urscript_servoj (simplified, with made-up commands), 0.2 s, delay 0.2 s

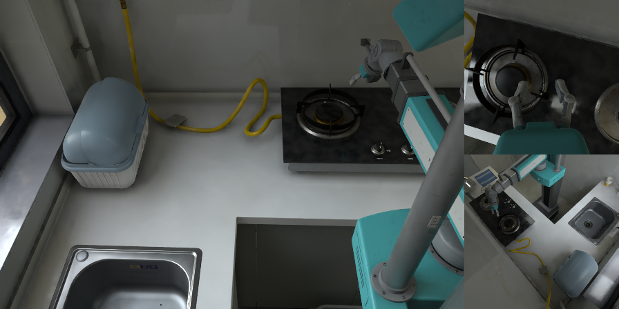R joints -7 57 60 8 -63 -12, 726 111 224, 44 19 -88, 31 -95 -5, 44. Torso joints 716. Camera -468 444 1106, 69 7 -72, 6 -100 -4
servoj([-0.1259, 0.057, 0.060, 0.1458, -1.0981, -0.2115])
rq_move(95)
set_torso([0.716])

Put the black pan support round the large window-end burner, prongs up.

halt
